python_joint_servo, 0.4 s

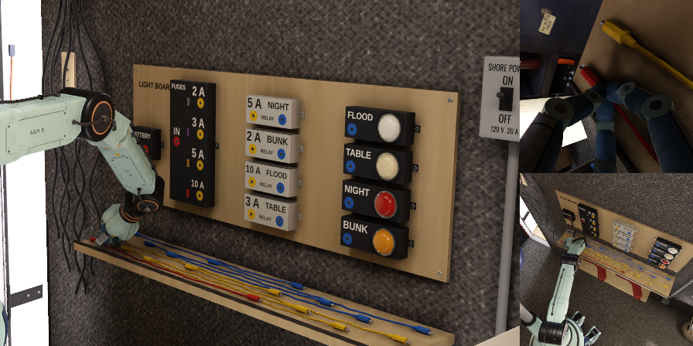R joints -33 71 56 67 48 66, 461 555 15, -17 77 -62, 5 -62 -78, 0, tips 0 -6 149, 8 2 148, -7 3 149. Torso joints 246. Base. Camera -320 -1475 583, 52 84 -18, 85 -52 2
arm.servo_j([-0.577, 1.238, 0.976, 1.162, 0.835, 1.151])
arm.gripper.move(0.000)
arm.move_thumb(0.000, -0.006, 0.149)
arm.move_index(0.008, 0.002, 0.148)
arm.move_middle(-0.007, 0.003, 0.149)
torso.move(0.246)
base.move(0.000, 0.000, 0.000)

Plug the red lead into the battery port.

arm.servo_j([-0.578, 1.219, 0.993, 1.159, 0.835, 1.156])
arm.move_thumb(0.000, 0.005, 0.143)
arm.move_index(-0.003, -0.002, 0.142)
arm.move_middle(0.005, -0.003, 0.142)
